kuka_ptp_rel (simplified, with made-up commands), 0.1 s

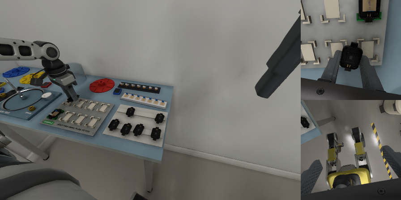R joints 139 34 -88 112 -41 100 -97, 267 -97 334, 0 0 -100, 0 -100 0, 110. L joints 0 107 -21 93 107 -69 172, 337 542 53, 0 0 -100, 8 100 0, 34. Torso joints 327. Base. Head 25 42. Camera 116 35 407, 67 31 -67, 42 -91 0

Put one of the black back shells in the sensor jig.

R: PTP_REL {A1 -0.05, A2 0.01, A3 -0.03, A4 0.01, A5 -0.05, A6 -0.02, A7 -0.03}
L: PTP_REL {A1 -1.82, A2 1.20, A3 0.41, A4 -0.59, A5 1.60, A6 1.03, A7 -0.08}
L: GRIP(29.5)
